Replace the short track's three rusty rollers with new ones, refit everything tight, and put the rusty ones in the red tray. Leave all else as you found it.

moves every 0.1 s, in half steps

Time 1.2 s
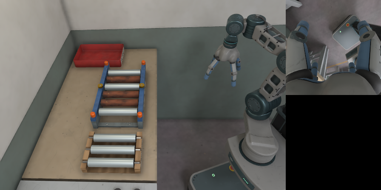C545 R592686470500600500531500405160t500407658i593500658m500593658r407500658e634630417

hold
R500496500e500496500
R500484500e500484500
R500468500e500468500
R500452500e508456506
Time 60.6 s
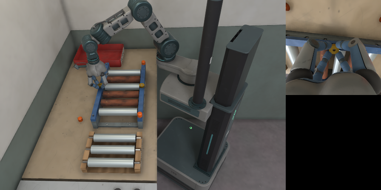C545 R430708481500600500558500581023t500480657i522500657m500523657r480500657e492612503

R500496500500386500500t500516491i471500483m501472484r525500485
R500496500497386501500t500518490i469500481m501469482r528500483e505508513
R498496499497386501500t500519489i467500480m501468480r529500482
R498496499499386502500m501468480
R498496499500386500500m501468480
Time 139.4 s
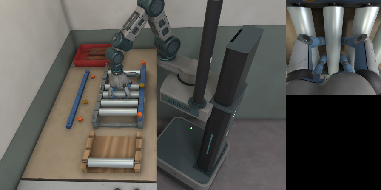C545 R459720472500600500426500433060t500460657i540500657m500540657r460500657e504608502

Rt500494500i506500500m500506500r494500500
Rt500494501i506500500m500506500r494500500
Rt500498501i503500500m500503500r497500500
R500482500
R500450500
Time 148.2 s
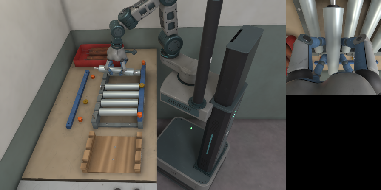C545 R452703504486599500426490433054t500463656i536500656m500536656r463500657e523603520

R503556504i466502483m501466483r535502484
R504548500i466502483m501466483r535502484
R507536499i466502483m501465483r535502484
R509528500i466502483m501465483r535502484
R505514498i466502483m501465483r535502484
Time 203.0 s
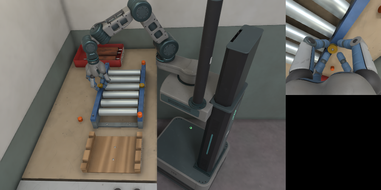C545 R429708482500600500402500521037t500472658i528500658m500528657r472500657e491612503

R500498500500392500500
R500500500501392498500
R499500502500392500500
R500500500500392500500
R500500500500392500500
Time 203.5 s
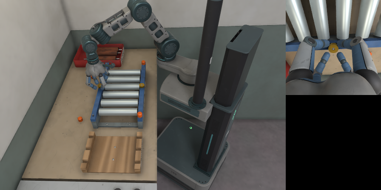C545 R429708482500600500429500430037t500472658i528500658m500528657r472500657e491613504

R500500500500392500500
R500500500500392500500
R502500501500392500500
R500500500500390500500
R500500500500390500500
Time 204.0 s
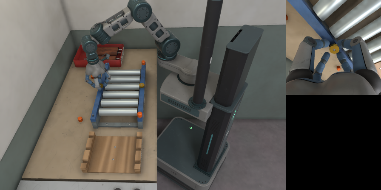C545 R429708482500600500520500402037t500472658i528500658m500528657r472500657e491614505

R500500500500392500500
R500500500500392500500
R500500500499392502500t500506500i494500500m500496500r504500500
R500498500499392502500
R500498500500416500500t500506500m500496500r504500500
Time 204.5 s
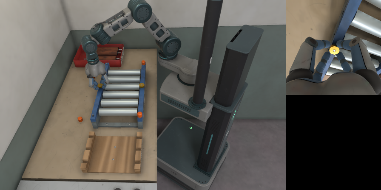C545 R429708482500600500593500463031t500476658i524500658m500526657r474500657e491615505

R500500500500456500500t500506500i494500500m500501500r504500500
Rt500506500i494500500m500501500r504500500
Rt500506500i499500500r504500501
Rt500502499i496500498m500498499r501500499
Rt500509495i484500492m500486494r513500493
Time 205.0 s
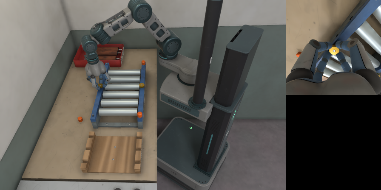C545 R429708482500600500598500481025t500482658i522500658m500526657r478500658e491615506

Rt500515491i474500486m500476489r522500487
R501500498i474500486m500477489r523500488
R501500498i475500486r522500488
hold
Rt500516491i473500484m500475487r524500486
Rt500518490i470500482m500472485r527500484
Rt500520488i467500479m500469482r530500481
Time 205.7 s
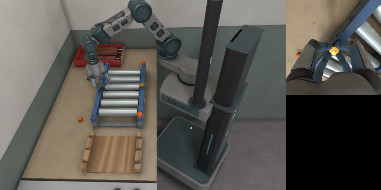C545 R429708482500600500598500481022t500483657i520500658m500524657r479500656e491615506

R501500498500508500500
R501500498500544500500
R501500498500584500500e502502501
R501500498500604500500
R501500498500608500500
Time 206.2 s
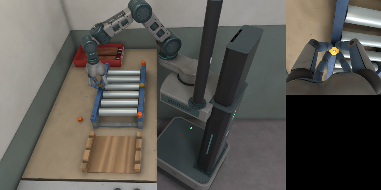C545 R429709482500600500570500429021t500484657i520500658m500524657r480500656e491616506

R500500496500610500500
R498500495499610502500
R498500495499610502500
R495500496500610500500
R494500495500610500500
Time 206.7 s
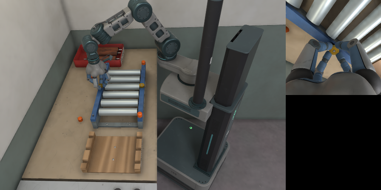C545 R430709482501600500479500402021t500483657i520500658m500524657r480500656e491614505

R494500495501610503500
R493500497501610503500
R491500496499610502500m500471483r529499482
R490500498499610502500e497500501
R490500498499610502500
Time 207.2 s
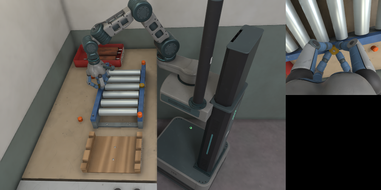C545 R431709482501600500407501463021t500483657i520500658m500523656r480500656e491613503

R489500499501610503500
R489500499501612503500
R488500501501612503500
R490500502499612502500
R489500504499612502500
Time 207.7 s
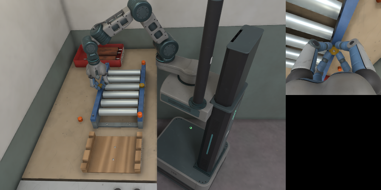C545 R430709481501600500419501558021t500483657i520500657m500523656r479500656e491612502

R489500504501610503500
R491500505501612503500
R492500507501612503500i468499479r530499481
R494500508499614502500i468499480r530499482
R495500506500610500500i468499480r530499482
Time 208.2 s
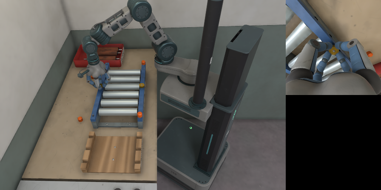C545 R430709481500600500502500600021t500483657i519500657m500523656r479500657e491611500

R499500502500500500500i468499480m500472484r530498482
Ri469498480r530498481
Ri468498480r531498481
Ri468498480r531498481
Ri468498480r531498481
R499500502i468498480r531498481
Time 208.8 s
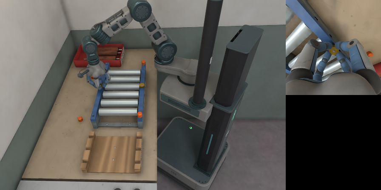C545 R430709481500600500493500600021t500483657i519500657m500523656r479500657e491610500

R499500502500514500500i468498480r531498481
R499500502500536500500i468498480r531498481
R499500502500538500500i468498480r531498481
Ri468498480r531498481
Ri468498480r531498481
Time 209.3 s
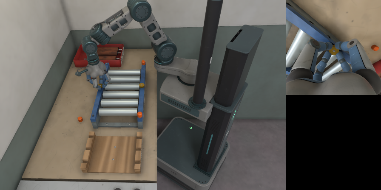C545 R430709481500600500513500599021t500483657i519500657m500523656r479500657e491610499

Ri468498480r531498481
R501500503500502500500i468498480r531498481
R501500503500508500500i468497480r531497481
R501500503500528500500i468497480r531497481
R501500503500544500500i468497479r531497480
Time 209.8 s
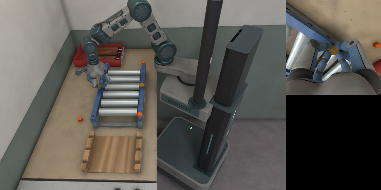C545 R430709481500600500524500597021t500483657i519500657m500523656r479500657e491610499

R501500503500534500500i468497479r531497480
R502500501i468497479r531497480
Ri468497480r531497481
Ri468497479r531497480
Rt500519489i470497481m499473485r530497482
Rt500509495i485498492m500486494r515498492
Rt500499500i501500500m500501500r499500500
Rt500498500i502500500m500502500r498500500
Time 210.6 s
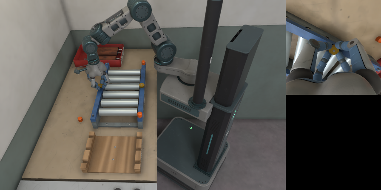C545 R430709481500600500533500594024t500481657i521500658m500524657r478500657e491610499

Rt500496500i504500500m500504500r496500500
Rt500487500i511500499m500512500r488500500
Rt500485499i512500499
Rt500491500i508500500m500505501r494500501
Ri503500500m500499500
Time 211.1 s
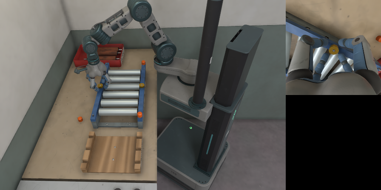C545 R430709481500600500534500594049t500467657i533500657m500535657r467500657e491610499

Rm500497500
R499492497m500498500
R497462496500498500500
R494434488500492500500i499500500r502500499
R480430464500472500500t500506498i490500497m500491497r511500496
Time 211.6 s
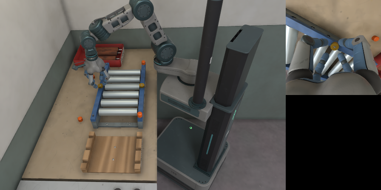C545 R429700479499600499530501596046t500467657i532500657m500532657r469500657e493609499

R461446437500452500500t500501500i498500500m500498500r503500499
R447472415501438498500t500508497i487500495m500487495r513500495
R442490404501430498500t500498502i504500502m500504502r495500502
R441500401502428501500i505500502
R440504403501428503500t500496502
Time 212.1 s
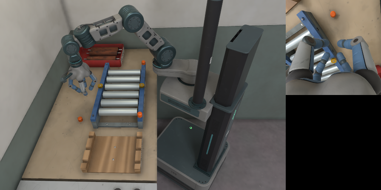C545 R414694456500600500471500596041t500469658i529500657m500530657r471500657e481616485

R441510406499430502500m500503501
R446522413500434500500
R462544436499452502500
R478562463499472502500
R490572489
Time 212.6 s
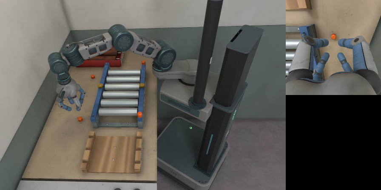C545 R404705439501600501433500574043t500469658i531500658m500531658r469500657e469630470

R495574497499498502500
R500570500
R502556501
R502532501
hold
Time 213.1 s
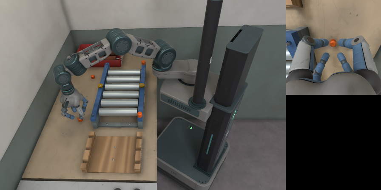C545 R404719439500600500433500574043t500469658i531500658m500531658r469500657e466634470

hold
hold
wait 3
R498498499
hold
hold
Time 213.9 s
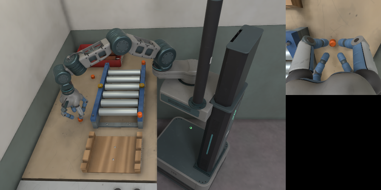C545 R404718439500600500433500574043t500469658i531500658m500531658r469500657e466634470

R502504501
R503522499
R503540499e494520504
R503544499e493520501
R502536501
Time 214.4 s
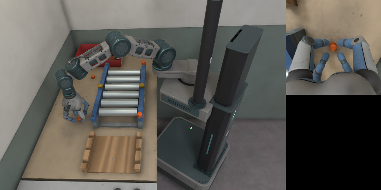C545 R404726439500600500433500574043t500469658i531500658m500531658r469500657e465637470

R503524499
R500512500
R499504502
hold
Rt500505500i495500500m500495500r505500500
hold
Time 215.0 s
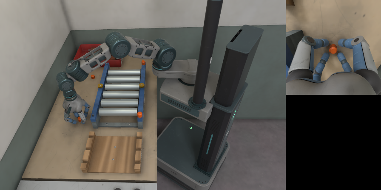C545 R404728439500600500433500574042t500470658i531500658m500530658r470500658e465638469

Rt500505500i494500500m500495500r505500500
Rt500505500i494500500m500495500r505500500
Rt500505500i495500500m500495500r505500500
Rt500505500i494500500m500495500r505500500
Rt500506500i494500500m500494500r505500500
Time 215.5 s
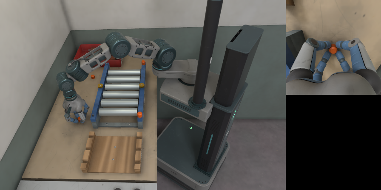C545 R404728439500600500433500574025t500478658i522500658m500522658r478500658e465638469

Rt500506500i494500500m500495500r505500500
Rt500501500i497500500m500497500r505500500
Rt500514492i478500488m500478488r521500488
Rt500528481i459500469m500459469r540500470
Rt500537471i449500450m500449451r550500451
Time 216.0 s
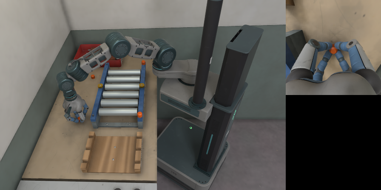C545 R404728439500600500433500574017t500483657i518500658m500519658r482500657e465638469

Rt500535473i450500452r549500453
Rm500450452
Rt500534474
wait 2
R500468500
R500436500
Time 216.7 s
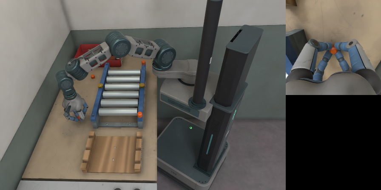C545 R404724439500600500433500574016t500483656i517500657m500518657r482500657e465637470

R500416500
R503414499
R514418493
R530426488
R552450478
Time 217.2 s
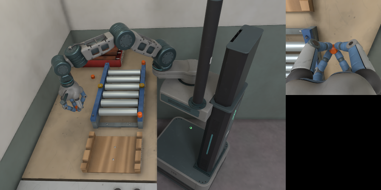C545 R408703437499600500433500574016t500483656i517500657m500518657r482500657e471628471

R571476472
R580492467
R575500467
R556510476
R535518486
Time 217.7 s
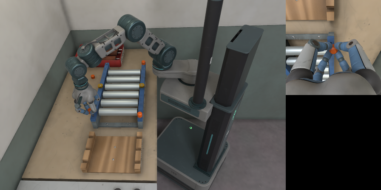C545 R426703430499600500433499574016t500483656i517500657m500518657r482500657e482619471

R516514494
hold
R500502500
Rt500533475m500450451
hold
R500502500
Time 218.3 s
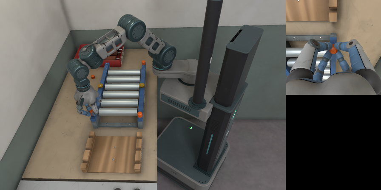C545 R427705429500600500433500574016t500483656i517500657m500518657r482500657e483619470

R502506501
R502510501
R500510500
R500512500
R500512500
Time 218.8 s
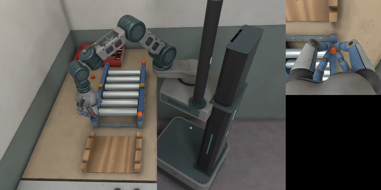C545 R427707429500600500433500574016t500483656i517500657m500518657r482500657e482620470

R500510500
R500510500
R500512500
R500516500
R500520500
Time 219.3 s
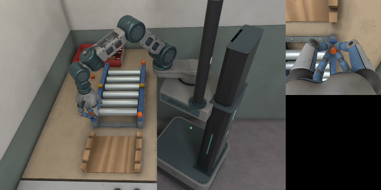C545 R427709429499600500433500574016t500483656i517500657m500518657r482500657e482620470

R500522500
R500524500t500534474m500451453
hold
hold
hold
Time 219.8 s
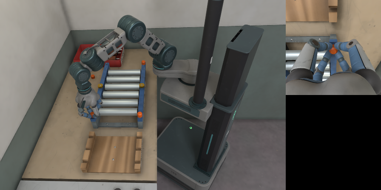C545 R427709429499600500433499574016t500483656i517500657m500518657r482500657e482620470

hold
hold
R500516500
R500508500
R500502500
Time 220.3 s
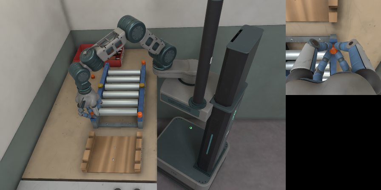C545 R427709429499600500433499574016t500483656i517500657m500518657r482500657e482620470

R500496500
R500494500
hold
hold
R502500501
hold
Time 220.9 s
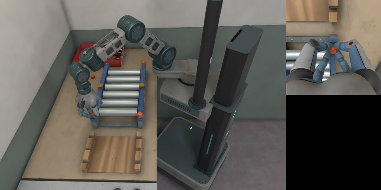C545 R427709429499600500433499574016t500483656i517500657m500518657r482500657e482620470

hold
hold
R500496500t500522486i466500475m500465475r534500476
Rt500504498i493500497m500493497r506500497
R500494500t500498500i502500500m500502500r498500500
Rt500497500i504500500m500504500r497500500
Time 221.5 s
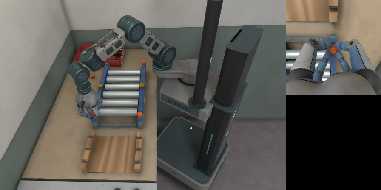C545 R427708429500600500433500574021t500480656i520500658m500521658r479500657e482620470

Rt500493500i509500500m500508500r493500500
R500498500t500489500i511500499m500510499r491500499
Rt500492501i508500500m500507500r492500500
Ri503500500r496500500
hold
R502500501500498500500
